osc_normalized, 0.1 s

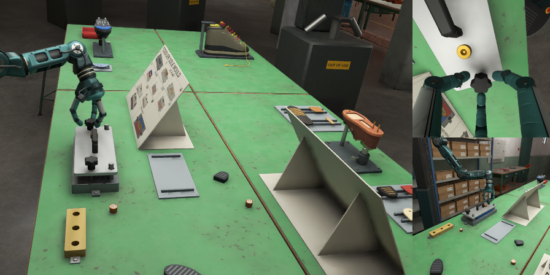R 514 -234 103, 0 0 -100, 6 100 0, 49, tips 0 -33 152, 28 16 153, -28 16 153. Base. Camera -485 -1200 746, 80 40 -44, 49 -86 11

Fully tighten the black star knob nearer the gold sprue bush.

[0.000, 0.000, 0.000, 0.000, 0.000, 0.000, 0.39, 0.000, 0.022, -0.003, -0.033, -0.019, -0.011, 0.026, -0.016, -0.010, 0.000, 0.000, 0.000]
